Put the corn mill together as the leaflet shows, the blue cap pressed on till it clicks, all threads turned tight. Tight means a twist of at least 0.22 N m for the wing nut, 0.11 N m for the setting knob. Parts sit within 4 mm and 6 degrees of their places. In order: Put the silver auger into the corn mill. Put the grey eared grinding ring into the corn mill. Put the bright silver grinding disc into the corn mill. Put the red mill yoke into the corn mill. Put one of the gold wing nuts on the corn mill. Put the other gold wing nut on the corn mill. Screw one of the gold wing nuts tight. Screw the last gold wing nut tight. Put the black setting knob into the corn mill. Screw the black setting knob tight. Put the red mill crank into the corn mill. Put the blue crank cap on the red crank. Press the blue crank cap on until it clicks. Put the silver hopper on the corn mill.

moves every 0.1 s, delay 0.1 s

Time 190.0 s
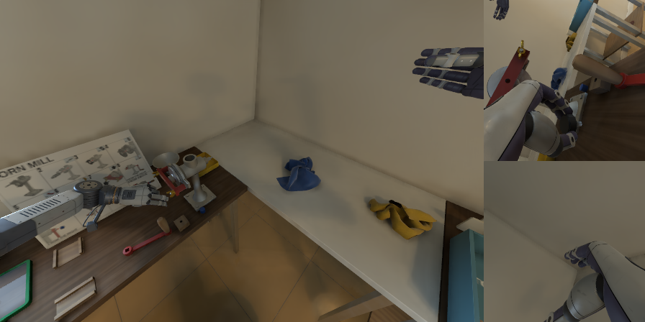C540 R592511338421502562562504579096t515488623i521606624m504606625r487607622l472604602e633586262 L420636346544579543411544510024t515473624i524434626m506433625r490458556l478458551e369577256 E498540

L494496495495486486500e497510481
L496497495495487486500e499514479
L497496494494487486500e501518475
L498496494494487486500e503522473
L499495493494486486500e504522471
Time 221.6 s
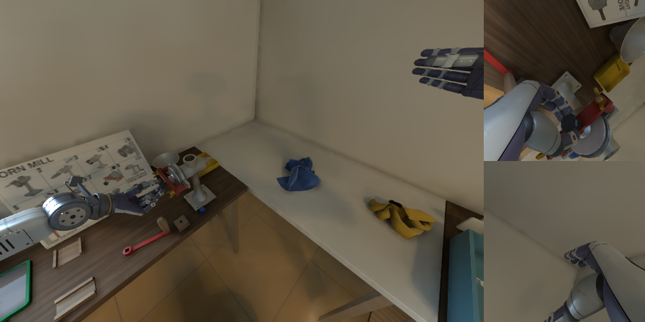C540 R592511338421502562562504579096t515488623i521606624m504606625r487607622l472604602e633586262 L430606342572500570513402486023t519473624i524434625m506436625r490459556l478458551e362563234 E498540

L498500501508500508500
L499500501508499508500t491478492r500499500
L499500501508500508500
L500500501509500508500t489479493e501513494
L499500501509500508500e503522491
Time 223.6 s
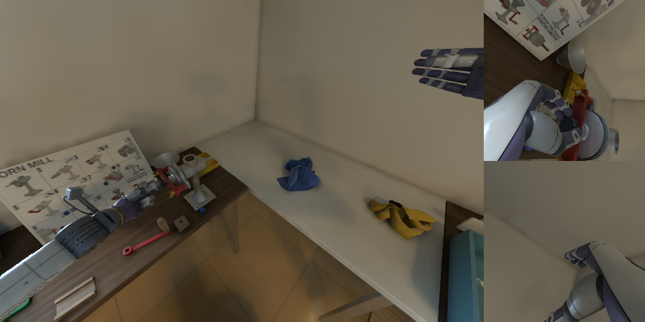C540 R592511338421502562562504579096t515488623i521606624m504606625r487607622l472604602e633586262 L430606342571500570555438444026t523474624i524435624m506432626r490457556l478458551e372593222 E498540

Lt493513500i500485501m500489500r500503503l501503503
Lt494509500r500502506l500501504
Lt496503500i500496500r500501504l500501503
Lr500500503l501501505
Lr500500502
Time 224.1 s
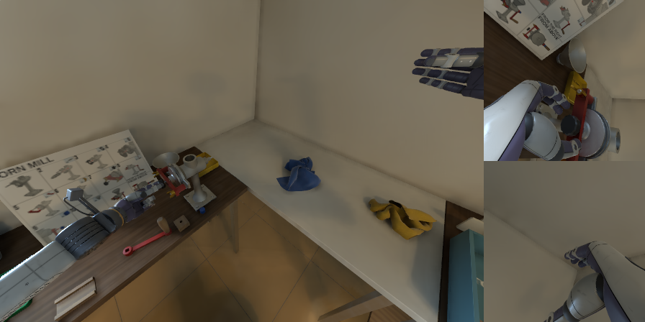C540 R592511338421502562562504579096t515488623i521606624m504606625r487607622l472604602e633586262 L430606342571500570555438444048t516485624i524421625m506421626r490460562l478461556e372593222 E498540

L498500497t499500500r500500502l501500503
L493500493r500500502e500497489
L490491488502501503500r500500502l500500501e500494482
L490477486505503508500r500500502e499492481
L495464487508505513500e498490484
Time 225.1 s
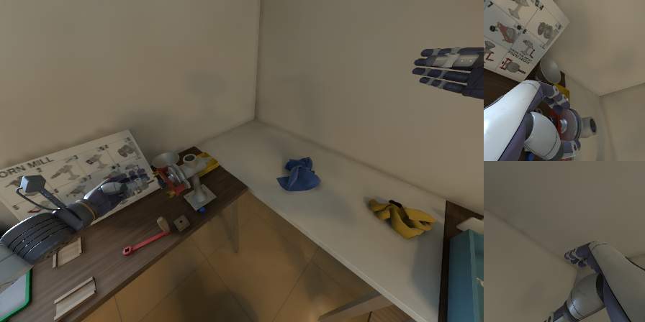C540 R592511338421502562562504579096t515488623i521606624m504606625r487607622l472604602e633586262 L428583334578511562562471427048t515485624i524422625m506421626r490460566l479461559e368582214 E498540

L504470493510506516500
L504473493511506516500
L505476493511507516500
L505479493511507516500
L504482493511506516500
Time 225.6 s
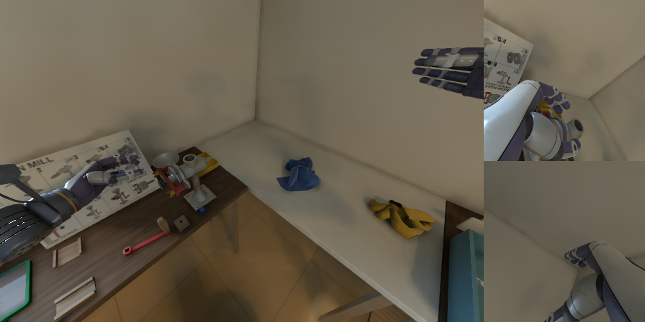C540 R592511338421502562562504579096t515488623i521606624m504606625r487607622l472604602e633586262 L430570330580522556557502418048t515485624i524422625m506421626r490460566l479461559e366575212 E498540

L504486493511506516500
L505489493510506516500
L505492493510506517500e501499495
L505495493510506516500e503505496
L504498493511506516500e503506494
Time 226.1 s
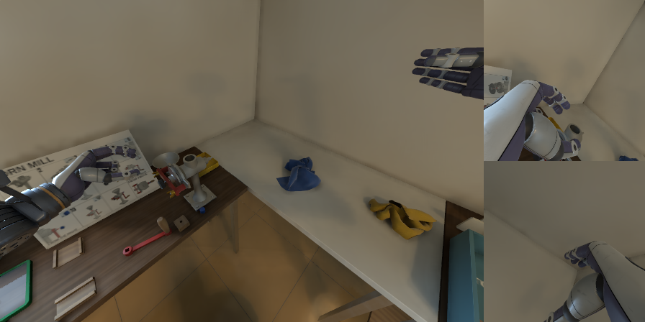C540 R592511338421502562562504579096t515488623i521606624m504606625r487607622l472604602e633586262 L433566326577535553544531416048t515485624i524422625m506421626r490460566l479461559e367574210 E498540

L504502493511506516500e503503494
L505505492511506517500e502501492
L505507493509506515500e502500494
L504506495507505512500e501500496
L502504497505503507500e500499496
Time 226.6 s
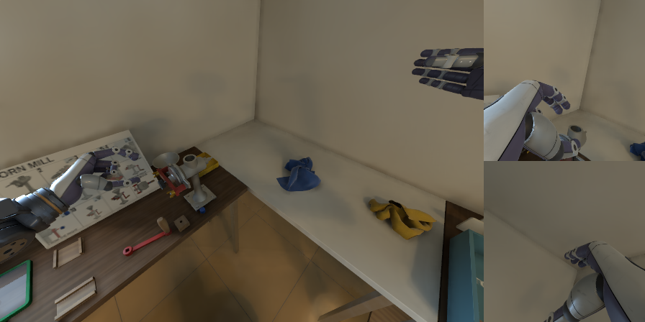C540 R592511338421502562562504579096t515488623i521606624m504606625r487607622l472604602e633586262 L435568323572545553525554420048t515485624i524422625m506421626r490460566l479461559e368575207 E498540

Le500499498
hold
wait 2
B500500502
B500500508
B500500518
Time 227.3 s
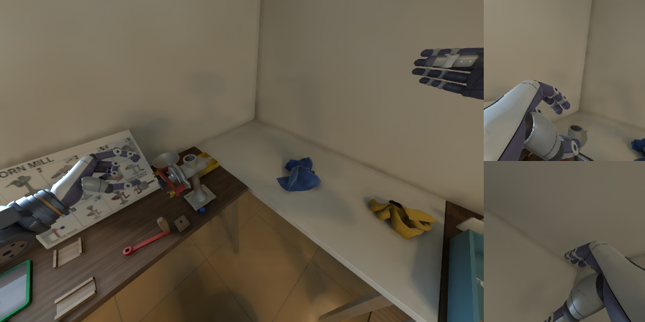C540 R592511338421502562562504579096t515488623i521606624m504606625r487607622l472604602e632586263 L435569323571546553522557421048t515485624i524422625m506421626r490460566l479461559e368575206 E498540

B500500528
B500500538
B500500547
B500500555
B500500562
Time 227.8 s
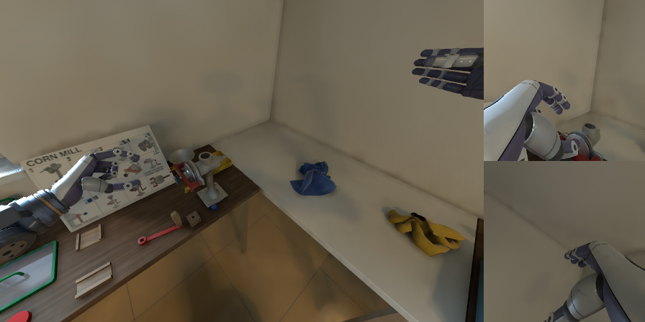C540 R592511338421502562562504579096t515488623i521606624m504606625r487607622l472604602e632586265 L435569323571546553522557421048t515485624i524422625m506421626r490460566l479461559e368575203 E498540

B500500568
B500500574
B500500578
B500500582
B500500585
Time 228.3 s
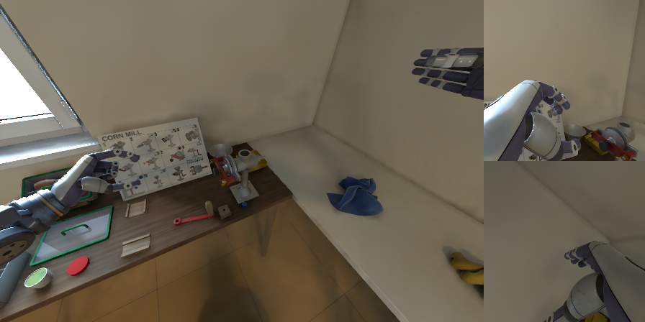C540 R592511338421502562562504579096t515488623i521606624m504606625r487607622l472604602e631586266 L435569323571546553522557421048t515485624i524422625m506421626r490460566l479461559e368575202 E498540

B500500585
B500500585
B500500584
L500500500500500501500 B500500581
B500500578
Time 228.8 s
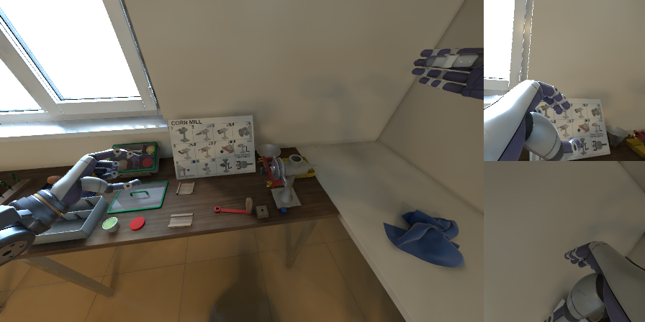C540 R592511338421502562562504579096t515488623i521606624m504606625r487607622l472604602e631586266 L435569323571546553522557421048t515485624i524422625m506421626r490460566l479461559e368575202 E498540

B500500573
B500500568
B500500562
B500500554
B500500545
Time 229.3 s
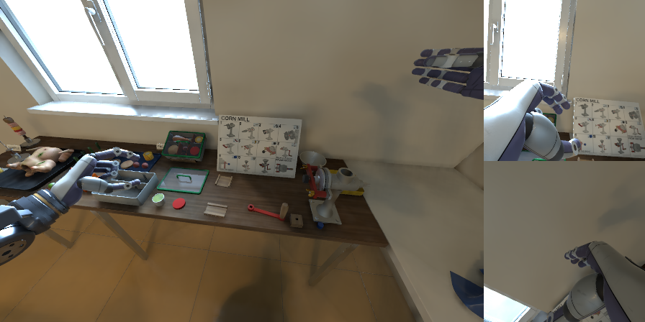C540 R592511338421502562562504579096t515488623i521606624m504606625r487607622l472604602e632586264 L435569323571546553522557421048t515485624i524422625m506421626r490460566l479461559e368574204 E498540

B500500536
B500500527
B500500518
hold
hold
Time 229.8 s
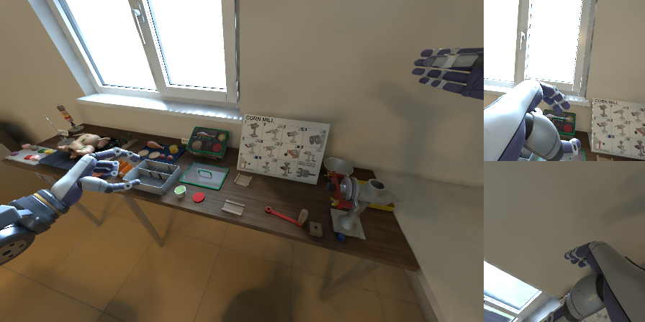C540 R592511338421502562562504579096t515488623i521606624m504606625r487607622l472604602e633586262 L435569323571546553522557421048t515485624i524422625m506421626r490460566l479461559e368574206 E498540

hold
B500500501 E493500
E471498
E438496
E406494
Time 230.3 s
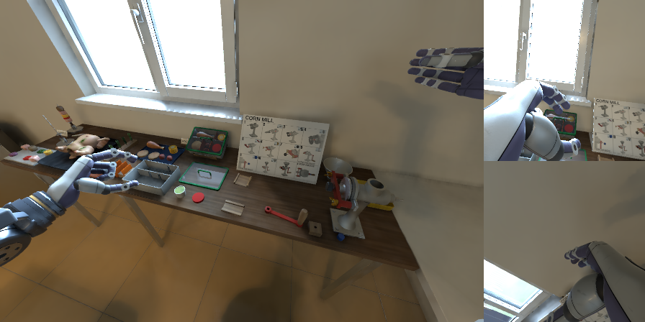C540 R586511343418502557557504582096t515488623i521606624m504606625r487607622l472604602e631586269 L430569319568547557526557422048t515485624i524422625m506421626r490460566l479461559e369574199 E495540

E385493
E384493
E402494
E435496
hold
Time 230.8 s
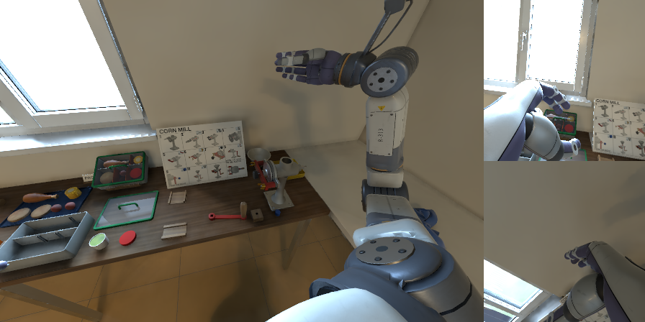C538 R515512368400502507507504600096t515488623i521606624m504606625r487607622l472604602e591587328 L393570268529547584563557447048t515485624i524422625m506421626r490460566l479461559e403575134 E464538

hold
hold
hold
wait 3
Ri499500500m500495500r500499500
Ri497500500m500471496r500482501l500495503
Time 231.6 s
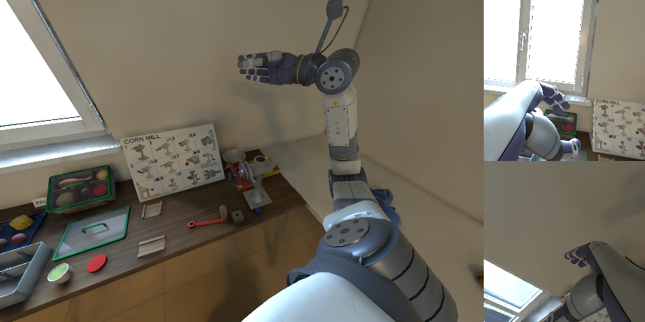C538 R504512369400502499499504600096t515488623i521606624m504606625r487607622l472604602e583587335 L390570259522547586567557452048t515485624i524422625m506421626r490460566l479461559e410575126 E460538

Ri496500500m501447477r501452490l503467506
Ri495500500m502449460r502439461l507440489
Rm502471457r502459450l507445459
Rm501491473r501485464l502473455
Rm500499490r501498482l501496474
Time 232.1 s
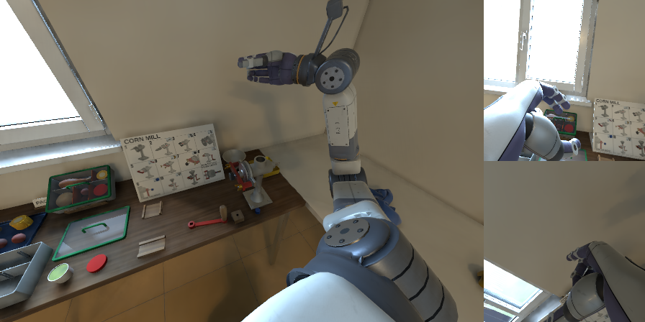C538 R504512369400502499499504600072t515488623i515605624m506544581r489541578l479538578e583587335 L390570259522547586567557452048t515485624i524422625m506421626r490460566l479461559e410575126 E460538

Rm500500497l500501491
Rr500500495l500501496
Rr500500498l500501497
hold
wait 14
R488505501497498498500t500504502i500492502
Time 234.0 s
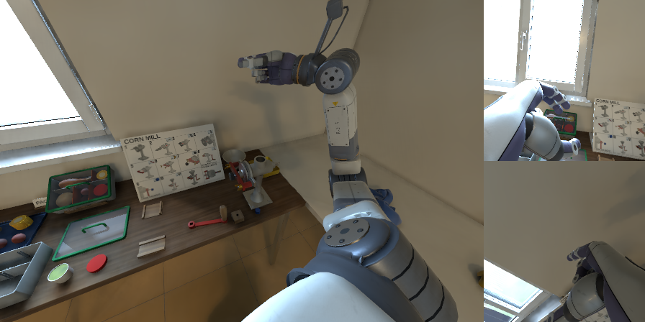C538 R504512369400502499499504600072t515488623i515605624m506544575r490540566l478539560e583587335 L390570259522547586567557452048t515485624i524422625m506421626r490460566l479461559e410575126 E460538

R475511501494495496500t500512502i500483502
R460518502492493493500t500512501i500484501
R452522501490492491500t500511500i500489500e489483513
R448525499490491490500i500490500
R448526495490490490500i500489500
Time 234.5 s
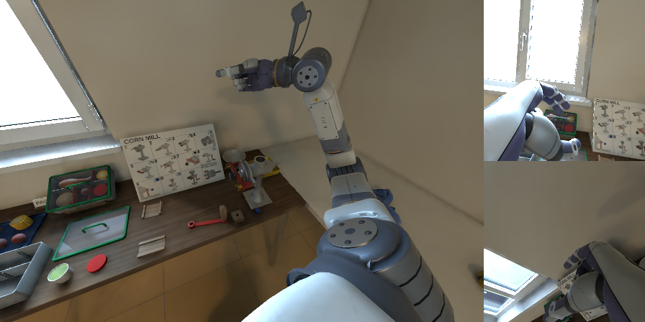C538 R485521369402512487489519598045t515504626i515584626m506544575r490540566l478539560e579580340 L390570259522547586567557452048t515485624i524422625m506421626r490460566l479461559e410575126 E460538

R450527492491490490500t500504499i500496500
R452527488492491489500t500510500i500496500
R453528484493491488500t500511500
R455528482494491488500t500509500
R456530479495491488500t500507499i501489498m500500499r500500499l501500499e461501509
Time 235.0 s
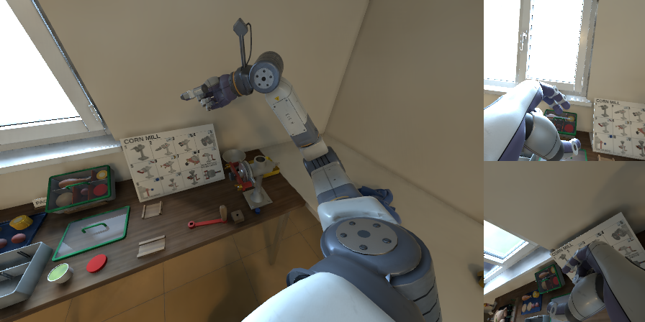C538 R461535362409528469479535591031t515515625i515577626m506544574r490540566l478539560e562578346 L390570259522547586567557452048t515485624i524422625m506421626r490460566l479461559e410575126 E460538

R459531477496491488500t500502500i500499500m500499500r500501500l501500500e462502506
R461533474497491487500t500501500i500503500e463503504
R463533473498491486500
R465535471499492486500
R468536471499492486500m500501500
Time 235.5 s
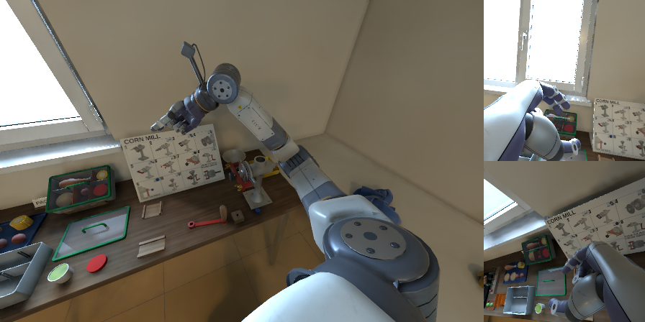C538 R442552349423545454475544586028t515517625i515576625m506543574r490541566l479539560e545579348 L390570259522547586567557452048t515485624i524422625m506421626r490460566l479461559e410575126 E460538

R472538470500492485500
R474539470501491484500
R478541470503492484500
R481544470504492484500
R485546471505492483500
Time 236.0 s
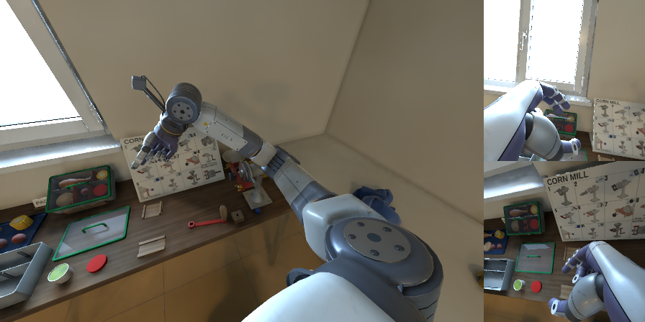C538 R431573333445564446475549584028t515517625i515577625m506544574r490541566l479539560e531580347 L390570259522547586567557452048t515485624i524422625m506421626r490460566l479461559e410575126 E460538

R488547474506492483500e474506493
R492547477507493483500
R496548480508494483500
R500547484509494483500
R504547487510494484500e488499497
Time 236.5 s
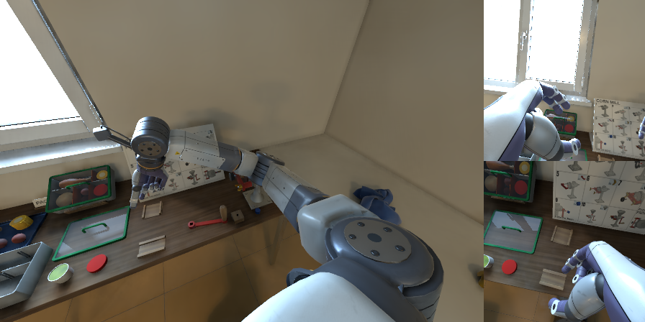C538 R429597322473582450479545587028t515517625i515577625m506544574r490541566l479539560e520582344 L390570259522547586567557452048t515485624i524422625m506421626r490460566l479461559e410575126 E460538

R507546492511495484500e490494499
R509545497512495484500e492493500
R511543501513496485500e493490501
R513541505513496486500e493491500
R515538509514497486500e494492500
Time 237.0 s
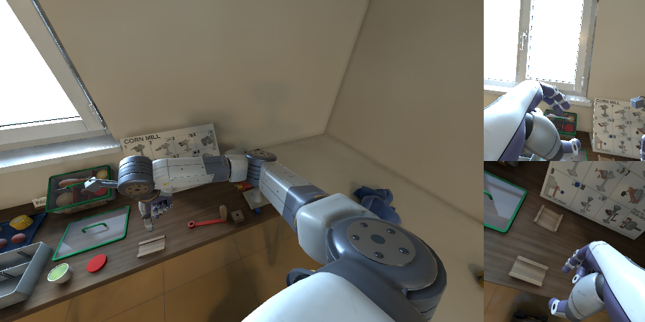C538 R434619322499595467482532593028t515517625i515577625m506544574r490541566l479539560e516578344 L390570259523547586567557452048t515485624i524422625m506421626r490460566l479461559e410575126 E460538

R517537513514497486500e492490500
R517534517514497486500e493491500
R518531521515497487500e493490500
R519529524516498487500e492488500
R519527525516498488500e491486500
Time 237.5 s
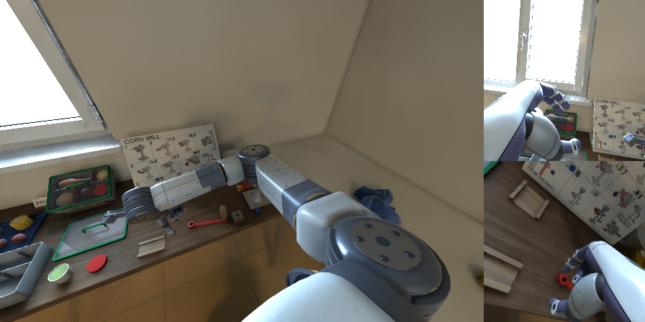C538 R444637332523597492483512598028t515517625i515577625m506544574r490541566l479539560e513574344 L390570259522547586567557452048t515485624i524422625m506421626r490460566l479461559e410575126 E460538

R515522521513499490500e491488499
R511516515509499493500e493495498
R506508509505500496500e497498499
R503503503
hold
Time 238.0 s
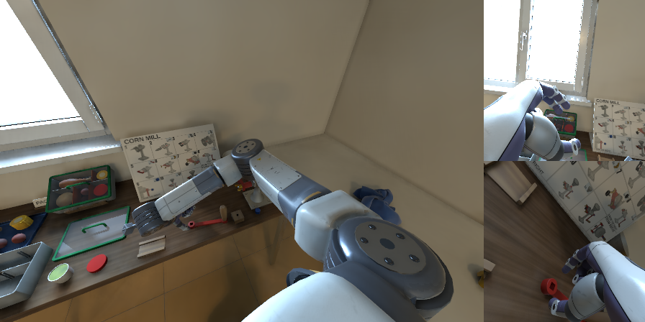C538 R450643339534594506482500598028t515517625i515577625m506544574r490541566l479539560e510571344 L390570259522547586567557452048t515485624i524422625m506421626r490460566l479461559e410575126 E460538

hold
hold
R501509500500499500500
R502517500
R503521500
R503517500
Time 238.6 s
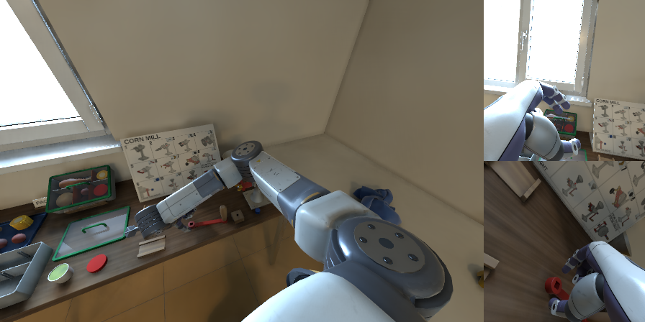C538 R450648339534594507481500598028t515517625i515577625m506544574r490541566l479539560e510573343 L390570259522547586567557452048t515485624i524422625m506421626r490460566l479461559e410575126 E460538

R502511500
hold
hold
hold
Rt500505500i499495500
hold
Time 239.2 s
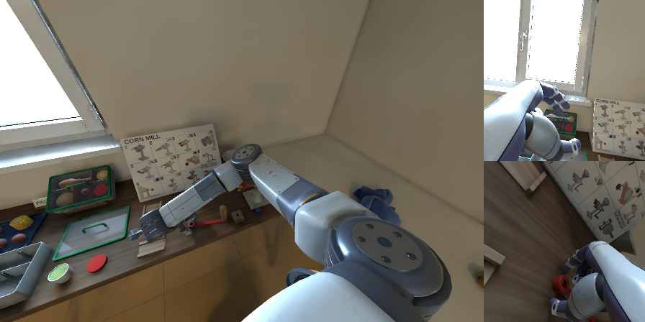C538 R451651339534594506481500598027t515518625i515576625m506544574r490541566l479539560e510575343 L390570259522547586567557452048t515485624i524422625m506421626r490460566l479461559e410575126 E460538

Rt500505500i500495500
Rt500505500i500495500
Ri500495500
Rt501505500i500495500
Rt501505500i500495500
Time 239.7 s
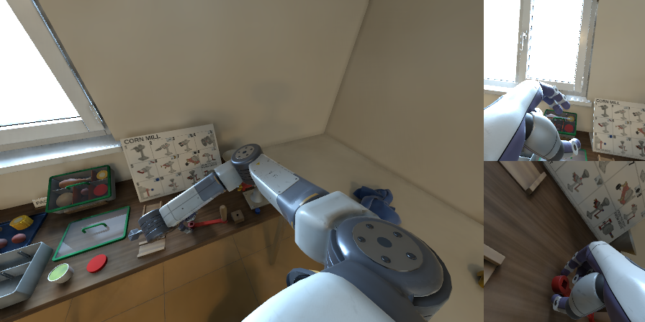C538 R451651339534594506481500598017t514525625i515568625m506544574r490541566l479539560e510575343 L390570259522547586567557452048t515485624i524422625m506421626r490460566l479461559e410575126 E460538

Rt501505500i500494500
Rt501501500i500499500
Rt502518495i503483495m500500498r500500499l500500499
Rt504534486i506468486m500500497r500500497l500500497
Rt505539482i507464481m500500497
R500499500t503530488i505470487m500500497r500500497l501500497
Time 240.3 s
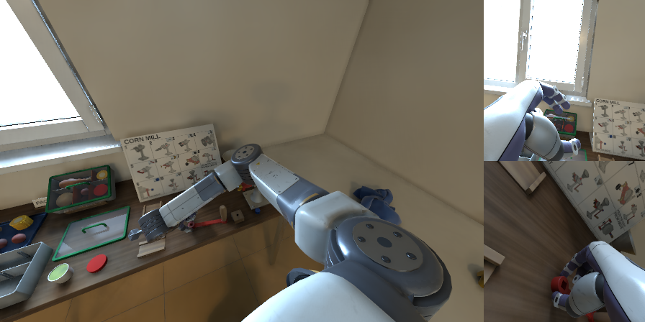C538 R451651339534594507481500598011t515529624i515565625m506544572r490541564l479540558e510575343 L390570259522547586567557452048t515485624i524422625m506421626r490460566l479461559e410575126 E460538

R500492500t502522493i504477492m500500497r500500497
R500483500t502519494i503480493m500500497r500500497l501500498
R500472501t502524491i503475490m500500497r500500497l500500498
R500465500t502520493i503480492m500500497l500500498e503476506
R500461500t502525491i504476490m500500497r500501497l500500498e500469505
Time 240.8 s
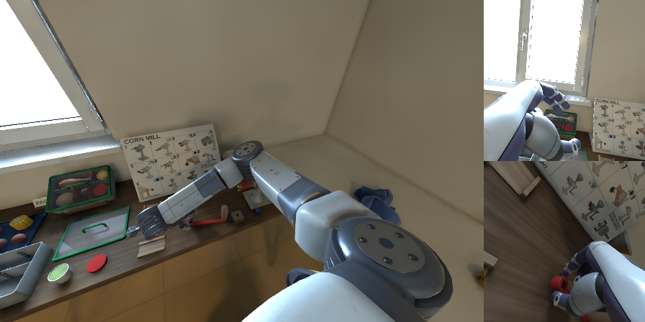C538 R451644339533594507481500598011t515528624i515565625m506544567r490540560l479540554e511569344 L390570259522547586567557452048t515485624i524422625m506421626r490460566l479461559e410575126 E460538

R500462500t503529489i505472488m500500497l500501498e500469504
R500462500t503534486i506468486m500500497e500465503
R499462500t504537483i507465483m500501498r499501499l500501499e498458501 Le500500499
R499462500t505541480i506461479r499501499l500501499e497456498
R500462500t507542478i508460477e500458497
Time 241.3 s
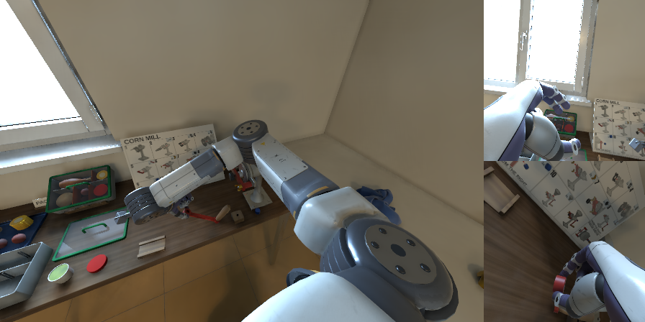C538 R451625339533594507481500598011t514529624i515565625m506545563r490542557l478541552e510550345 L390570259522547586567557452048t515485624i524422625m506421626r490460566l479461559e410575126 E460538

R500462500r500501499e502461496
R501461500499500500500t506541479e506466497
R505461502497499501500
R511461505493498501500
R520467509488496503500
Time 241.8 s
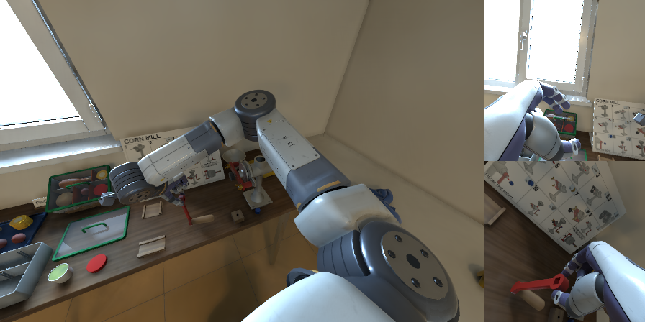C538 R452606339532595504480502598011t516530624i515566625m506545563r490542556l478542551e517535345 L390570259523546586567557452048t515485624i524422625m506421626r490460566l479461559e410575126 E460538

R526472513484496505500
R532476514482495507500
R533477513481495507500
R536478511481496508500
R538479510482498509500
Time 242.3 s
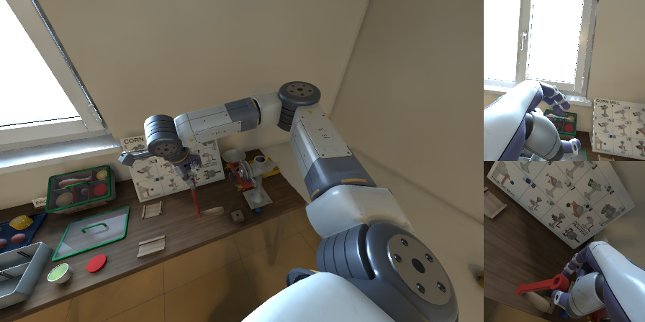C538 R465593344523595480471527592011t516530624i515566625m506545563r490542556l478542551e546535349 L390570259523547586567557452048t515485624i524422625m506421626r490460566l479461559e410575126 E460538

R543480508483499510500
R547481507483500510500
R552484504485501511500
R557486503487503511500
R560491501490505511500
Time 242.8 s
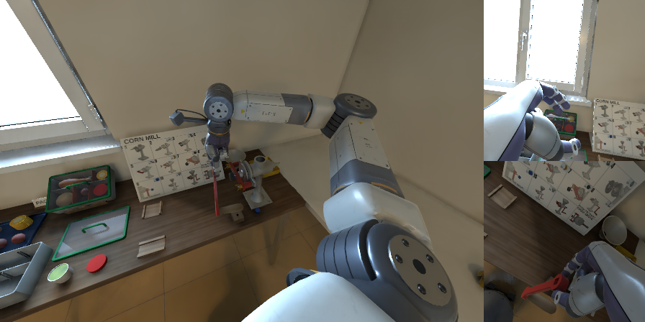C538 R488584346506589454464545582011t515530624i515566625m506545563r490542556l478542551e580543342 L390570259523546586567557452048t515485624i524422625m506421626r490460566l479461559e410575126 E460538

R560495500493506510500
R560500501497508508500
R560504503502508506500
R558509507507508502500
R555513511511507499500t504540480i508458477
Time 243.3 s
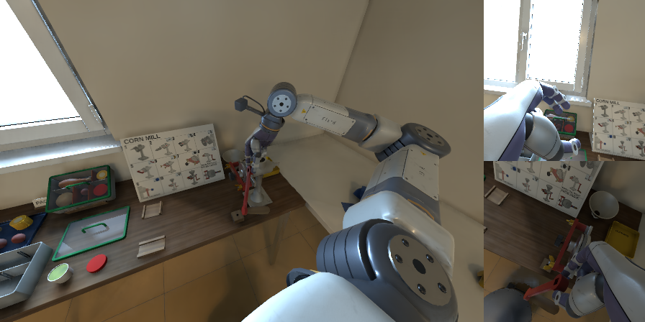C538 R516583347487586451467543584011t515530624i515566625m506545563r490542556l478542551e609555321 L390570259523547586567557452048t515485624i524422625m506421626r490460566l479461559e410575126 E460538

R549516516514505495500
R542518521517503492500e519515469
R535519527518500490500e512510478
R531519532517497489500
R527520536516495488500t510539480i507458476
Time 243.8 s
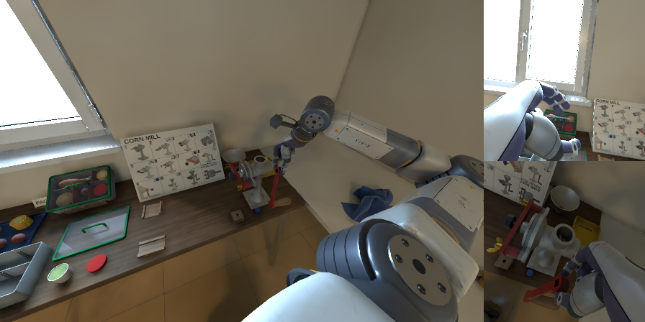C538 R539592358494597476475522594010t510531623i517566625m506545563r490542556l478542551e618561306 L390570259523547586567557452048t515485624i524422625m506421626r490460566l479461559e410575126 E460538

R524521540516494488500
R519520544515493488500
R515520546514492488500t511540480
R507519542513492489500
R500516535512493490500e492497515
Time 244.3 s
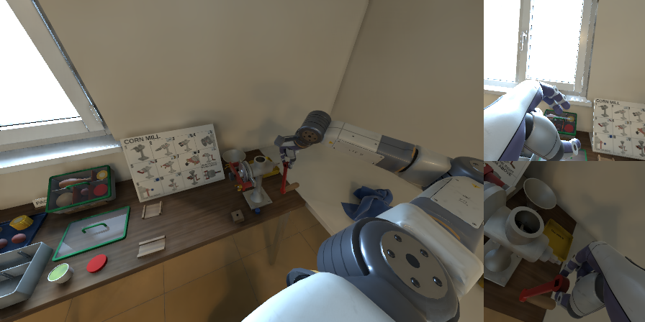C538 R550603380515599500467505594010t512530623i516566625m506545563r490542556l478542551e617559308 L390570259522547586567557452048t515485624i524422625m506421626r490460566l479461559e410575126 E460538

R492509519508495494500e491500514
R487503504
R490499497501500500500
R495499497
hold
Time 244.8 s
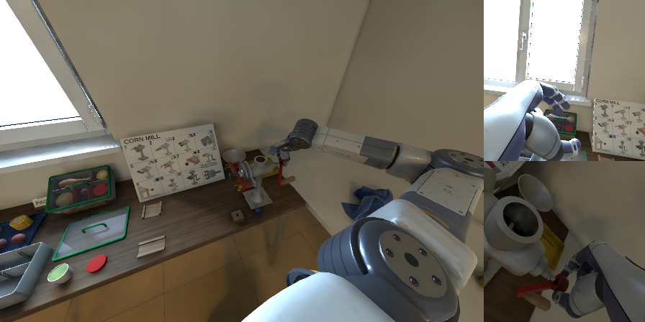C538 R547606386522597510462499592011t515530624i516565625m506545563r490542556l478542551e615558312 L390570259523547586567557452048t515485624i524422625m506421626r490460566l479461559e410575126 E460538

hold
hold
R501498502493500498500
R501497503487501497500
R500497503489501497500
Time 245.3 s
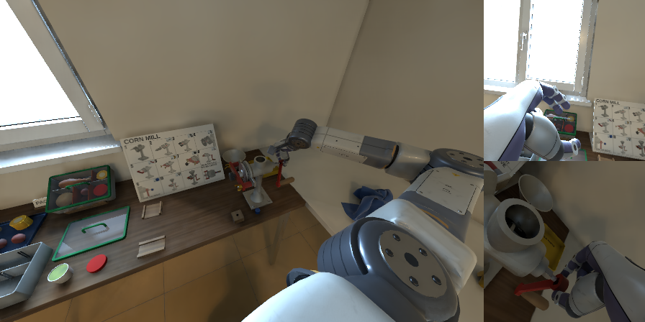C538 R547606386523597505462504592011t516530624i516565625m506545563r490542556l478542551e613558315 L390570259522546586567557452048t515485624i524422625m506421626r490460566l479461559e410575126 E460538

hold
hold
R501499499500500500500
hold
hold
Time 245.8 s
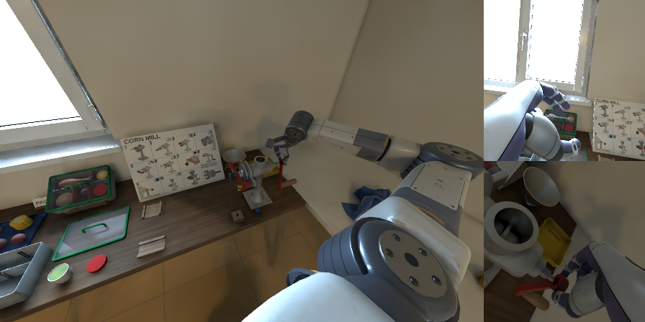C538 R547605387525597498463511592011t516530624i516565625m506545563r490542556l478542551e612557316 L390570259522546586567557452048t515485624i524422625m506421626r490460566l479461559e410575126 E460538

R498500499499499500500
R497501498498499500500
R495500497498499500500
R494500497
R493499497
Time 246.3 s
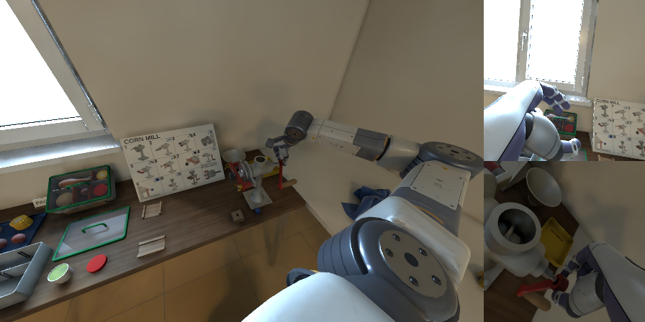C538 R546606386524597496462513591011t516530624i516565625m506545563r490542556l478542551e611557317 L390570259522547586567557452048t515485624i524422625m506421626r490460566l479461559e410575126 E460538

R491499497500500500500
R487499495
R484499493
R486500494
R491499496
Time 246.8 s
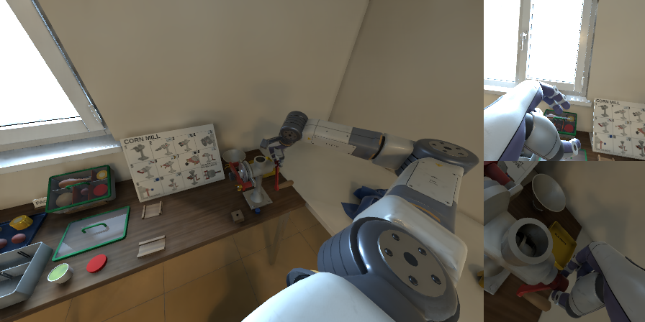C538 R540606383524597496462513591011t516530624i516565625m506545563r490542556l478542551e609556320 L390570259522547586567557452048t515485624i524422625m506421626r490460566l479461559e410575126 E460538

R496499498
hold
hold
hold
hold
